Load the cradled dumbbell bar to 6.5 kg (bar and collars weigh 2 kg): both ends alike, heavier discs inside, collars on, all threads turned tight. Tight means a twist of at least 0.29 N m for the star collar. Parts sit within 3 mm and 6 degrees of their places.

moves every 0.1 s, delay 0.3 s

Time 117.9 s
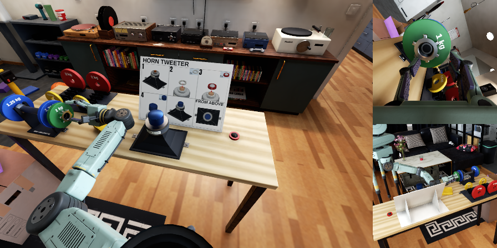C544 R376610384403501523510411545066e419612283

R498470494
R501468508
R504472520
R505484526
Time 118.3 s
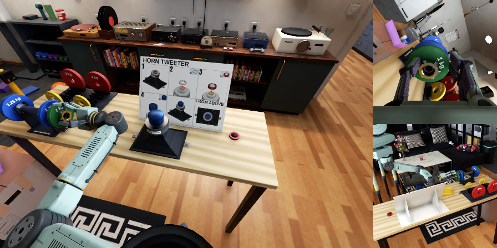C544 R374603374403501523510411544067e414611272

R507499531
R507511529
R506520526
R504526516
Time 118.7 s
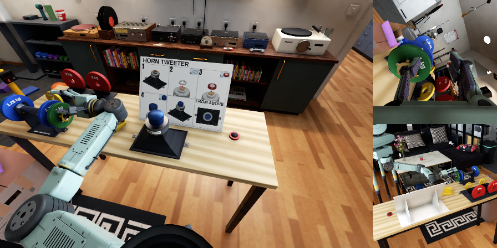C544 R375594382402500522510411545066e414606279

R500531503
R496529488
R493523478e494512478
R492513472e490506473
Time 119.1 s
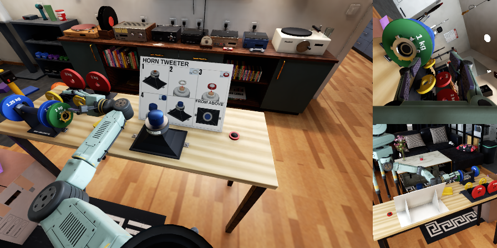C544 R377602390403500523511411544065e419607288

R491497469e489502472
R492484472500499500500
R492477477
R495470487
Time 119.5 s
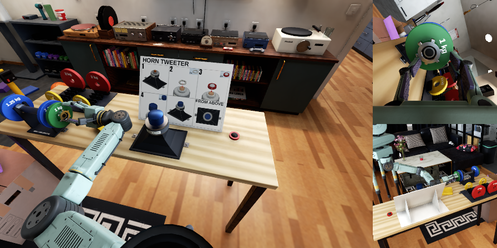C544 R375610382403500523511411544066e418612280

R499465502
R503469517
R505481526
R507494531
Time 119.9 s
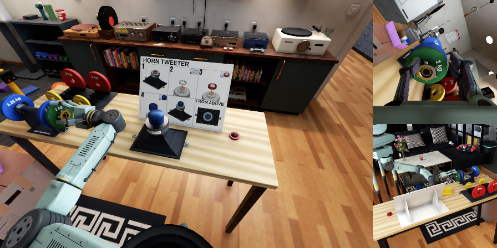C544 R372601374403501522510411545066e414611273

R507507532
R505517525e510501520
R504525519e509505514
R501530506
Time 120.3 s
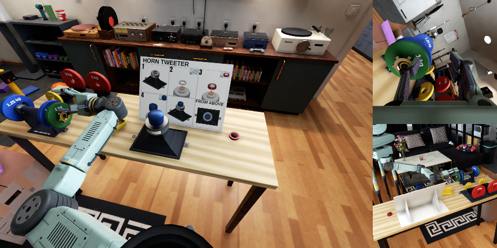C544 R374594385402500522510411545066e416605282

R498532493
R494525481
R492514473
R491501469
